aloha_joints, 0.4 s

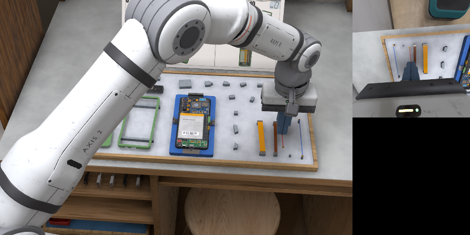R joints 41 48 81 0 51 -49, 537 -417 55, 0 0 -100, -13 99 0, 0. Torso joints 535. Base. Camera -281 -346 912, 68 14 -72, 19 -98 -1
[0.719, 0.840, 1.417, 0.003, 0.884, -0.852, 0.00, 0.535, 0.000, 0.000, 0.000]

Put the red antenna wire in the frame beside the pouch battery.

[0.609, 0.709, 1.645, 0.003, 0.787, -0.734, 0.00, 0.535, 0.000, 0.000, 0.000]
